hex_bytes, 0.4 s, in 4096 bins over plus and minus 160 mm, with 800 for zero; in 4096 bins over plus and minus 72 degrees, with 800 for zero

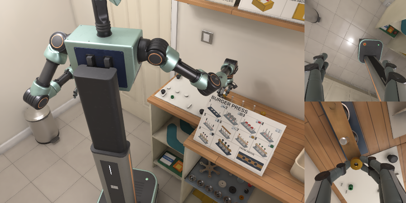R 442 1089 1277, 0 100 -1, -84 0 -54, 21, tips 0 -19 145, 12 19 146, -12 19 147. L -470 1077 1277, 0 100 0, 98 0 -22, 126, tips 0 75 145, 12 -74 147, -12 -74 147. Base. Camera 1203, -2 66 75, 100 3 0

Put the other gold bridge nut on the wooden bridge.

8168108078057F4D0FF3380080D8008007E27F78007ED7FE800800800800800800000800800800800800800800800800800800800
